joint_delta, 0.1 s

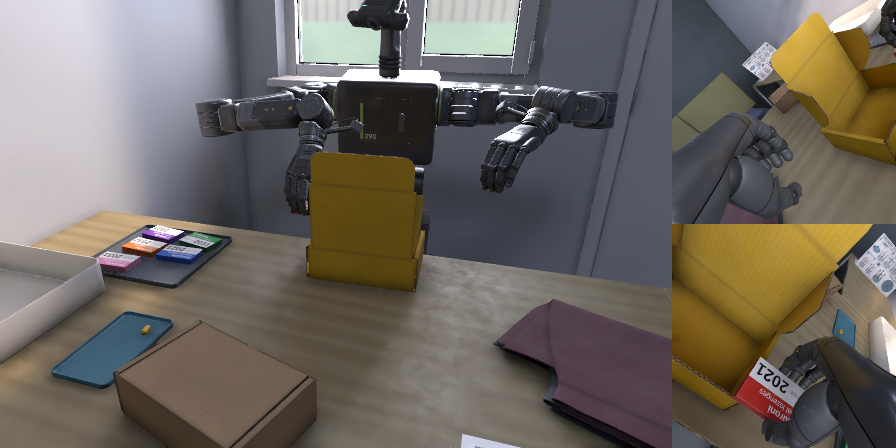R joints 95 41 -81 122 56 -90 78, 478 -111 917, 0 0 -100, 100 1 0, 51, tips 15 14 124, 21 80 126, 4 79 125, -13 78 122, -27 76 109. L joints 113 81 -94 115 100 -42 -4, 494 283 1002, 27 -20 -94, -75 57 -34, 26, tips 15 -27 124, 21 -67 125, 4 -68 125, -12 -68 122, -28 -70 109. Torso joints 209. Base. Camera 1480 177 1321, -89 -21 -40, -23 97 0

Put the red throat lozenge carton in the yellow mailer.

R505388491449488464549485t500509499i500495500m500497500r500498500l500501500 L500501500501500500500501t500500500i500500500m500501500r500500500l500500500 B500500500
